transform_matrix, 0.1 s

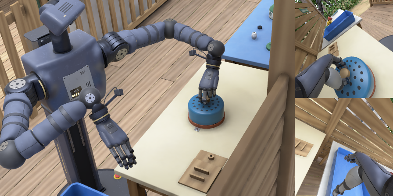R 533 -112 256, 0 0 -100, 100 0 0, 96, tips 15 -12 123, 21 106 124, 4 106 125, -13 107 122, -28 104 102. L 407 430 105, 0 -1 -100, -40 92 0, 25, tips 17 -26 124, 25 -66 125, 4 -67 125, -10 -41 57, -22 -41 52. Base. Camera 1453 -655 1290, -64 47 -61, 65 75 -11
right matrix: 0.000 1.000 0.001 0.533 1.000 0.000 -0.002 -0.112 -0.002 0.001 -1.000 0.256; gripper: 0.096; thumb: 0.015 -0.012 0.123; index: 0.021 0.106 0.124; middle: 0.004 0.106 0.125; ring: -0.013 0.107 0.122; little: -0.028 0.104 0.102
left matrix: -0.918 -0.398 0.000 0.407 -0.398 0.918 -0.005 0.430 0.002 -0.005 -1.000 0.105; gripper: 0.025; thumb: 0.017 -0.026 0.124; index: 0.025 -0.066 0.125; middle: 0.004 -0.067 0.125; ring: -0.010 -0.041 0.057; little: -0.022 -0.041 0.052
base: 0.000 0.000 0.000

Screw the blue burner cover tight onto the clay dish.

right matrix: 0.000 1.000 0.000 0.534 1.000 0.000 0.000 -0.113 0.000 0.000 -1.000 0.255
left matrix: -0.991 -0.134 -0.001 0.408 -0.134 0.991 -0.004 0.430 0.002 -0.004 -1.000 0.106; gripper: 0.010; thumb: 0.020 -0.069 0.103; index: 0.021 -0.044 0.116; middle: 0.005 -0.046 0.115; ring: -0.010 -0.042 0.057
